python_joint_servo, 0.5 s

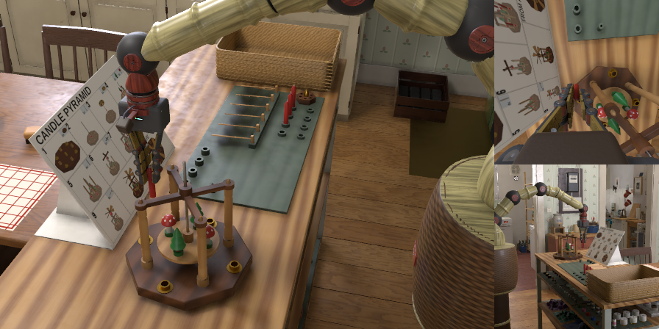R joints -5 44 19 55 0 62 99, 790 71 158, -1 0 -100, -100 6 1, 11. Torso joints 310. Base. Camera 365 1044 907, 18 -80 -57, -97 -23 2
arm.servo_j([-0.092, 0.761, 0.332, 0.968, -0.001, 1.081, 1.725])
arm.gripper.move(0.011)
torso.move(0.310)
base.move(0.000, 0.000, 0.000)

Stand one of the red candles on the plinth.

arm.servo_j([-0.185, 0.808, 0.344, 0.948, 0.005, 1.036, 1.913])
arm.gripper.move(0.000)
